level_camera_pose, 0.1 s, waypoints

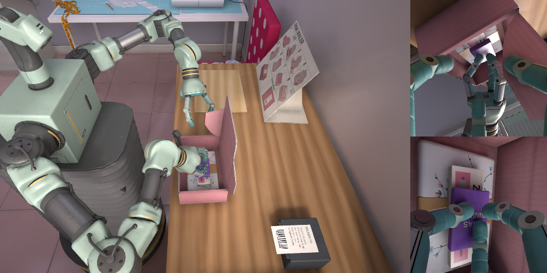R -4 733 530, 46 77 44, 88 -33 -35, 14, tips 0 -15 146, 12 7 146, -13 10 147. L -22 655 658, 14 75 -64, 99 -7 14, 64, tips 0 40 147, 34 -20 147, -35 -20 147. Base. Camera 1586, 1 75 66, 100 -1 0
R499683382546577544588467465014t500500500i500500500m500500500 L494664414514575436599493514064t500500500i500500500m500500500 B500500500

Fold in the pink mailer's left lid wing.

R498687382544579543588469465034t500483506m486499504 L495664414515575436599493515064t500501500
